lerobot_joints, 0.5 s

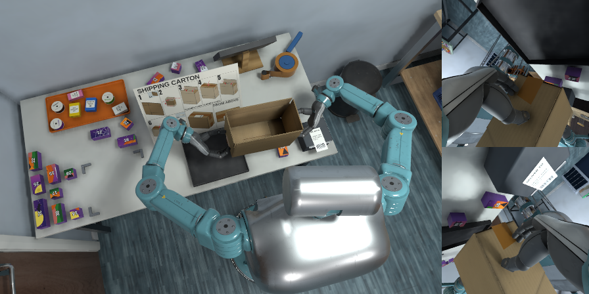R joints 66 43 -81 72 145 -88 138, 421 -120 976, -1 100 0, -87 -1 -50, 52, tips 14 13 124, 21 80 125, 4 80 125. L joints 64 47 -79 72 144 -90 136, 419 155 976, 2 -100 -1, 86 1 50, 52, tips 15 -13 124, 21 -80 125, 4 -80 125. Torso joints 350. Base. Camera 19 260 2226, 29 -6 -96, -25 -97 -1
{"right_j1.pos": 66.0, "right_j2.pos": 42.6, "right_j3.pos": -81.3, "right_j4.pos": 72.2, "right_j5.pos": 144.7, "right_j6.pos": -87.9, "right_j7.pos": 137.9, "right_grip.pos": 54, "right_thumb_x.pos": 14.5, "right_thumb_y.pos": 12.9, "right_thumb_z.pos": 124.5, "right_index_x.pos": 20.9, "right_index_y.pos": 80.4, "right_index_z.pos": 125.4, "right_middle_x.pos": 4.3, "right_middle_y.pos": 79.9, "right_middle_z.pos": 125.3, "left_j1.pos": 64.3, "left_j2.pos": 46.8, "left_j3.pos": -79.1, "left_j4.pos": 72.2, "left_j5.pos": 144.4, "left_j6.pos": -90.3, "left_j7.pos": 136.5, "left_grip.pos": 55, "left_thumb_x.pos": 15.4, "left_thumb_y.pos": -13.0, "left_thumb_z.pos": 124.2, "left_index_x.pos": 21.2, "left_index_y.pos": -80.4, "left_index_z.pos": 125.2, "left_middle_x.pos": 3.9, "left_middle_y.pos": -80.4, "left_middle_z.pos": 125.1, "t1.pos": 349.6, "forward.pos": 0.0, "left.pos": 0.0, "turn_left.pos": 0.0}

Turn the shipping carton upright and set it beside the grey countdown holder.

{"right_j1.pos": 65.9, "right_j2.pos": 42.1, "right_j3.pos": -81.2, "right_j4.pos": 72.2, "right_j5.pos": 145.0, "right_j6.pos": -87.3, "right_j7.pos": 137.9, "right_grip.pos": 54, "right_thumb_x.pos": 15.5, "right_thumb_y.pos": 13.0, "right_thumb_z.pos": 124.5, "right_index_x.pos": 21.0, "right_index_y.pos": 79.4, "right_index_z.pos": 125.4, "right_middle_x.pos": 4.4, "right_middle_y.pos": 80.0, "right_middle_z.pos": 125.7, "left_j1.pos": 64.3, "left_j2.pos": 46.4, "left_j3.pos": -79.1, "left_j4.pos": 72.8, "left_j5.pos": 144.5, "left_j6.pos": -89.6, "left_j7.pos": 137.0, "left_grip.pos": 58, "left_thumb_x.pos": 15.4, "left_thumb_y.pos": -12.0, "left_thumb_z.pos": 124.3, "left_index_x.pos": 21.6, "left_index_y.pos": -80.4, "left_index_z.pos": 125.2, "left_middle_x.pos": 3.6, "left_middle_y.pos": -84.6, "left_middle_z.pos": 126.3, "t1.pos": 349.6, "forward.pos": 0.2, "left.pos": 10.1, "turn_left.pos": -0.1}
